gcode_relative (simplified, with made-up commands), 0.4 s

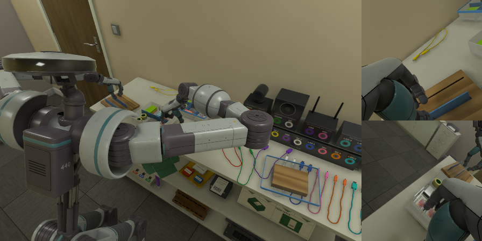R 559 -178 92, 1 -8 -100, -1 100 -8, 71, tips 21 -5 153, 21 120 155, 9 54 93. L 724 312 84, 4 -3 -100, -91 41 -4, 14, tips 21 -40 153, 30 -75 154, 6 -75 154. Base. Camera -327 -601 943, 70 29 -65, 35 -94 -5

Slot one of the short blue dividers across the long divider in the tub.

T1 G91 G1 X0.0 Y0.0 Z0.0 A0.0 B0.0 C0.0 S71.2
T2 G91 G1 X-0.4 Y-0.5 Z-24.3 A0.0 B0.0 C0.0 S13.7
